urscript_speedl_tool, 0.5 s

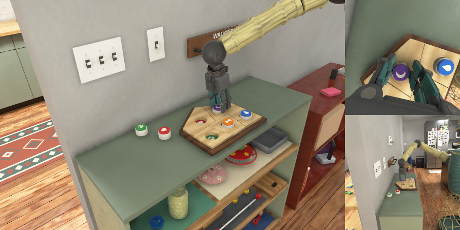R 167 530 938, 16 98 13, 63 0 -78, 44. Base. Camera 582, -3 52 85, 100 5 0

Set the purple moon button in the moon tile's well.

speedl(in_tool([0.000, 0.000, 0.001, 0.00, 0.00, 0.00]), a=5)
rq_move(122)
set_base([0.000, 0.000, 0.000])
